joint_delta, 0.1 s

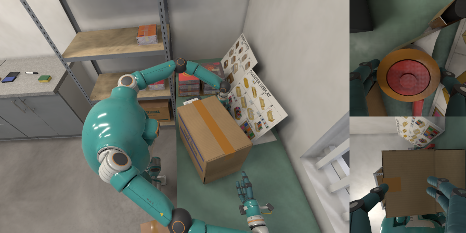R joints 62 52 -27 36 -36 103 -94, 555 -286 219, -2 100 -7, 2 -7 -100, 74, tips 0 -46 145, 12 45 146, -12 45 146. L joints 96 48 -102 62 -69 68 39, 588 243 42, -2 -3 -100, 98 18 -2, 111, tips 0 66 145, 12 -61 147, -12 -63 147. Torso joints 474. Base. Camera 315 -542 1015, -4 63 -78, 100 -5 -9

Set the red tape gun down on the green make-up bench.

R500500500501500500500501t500500500i500500500m500500500 L530523507524506529507515t500509500i500490500m500490500 B500500500
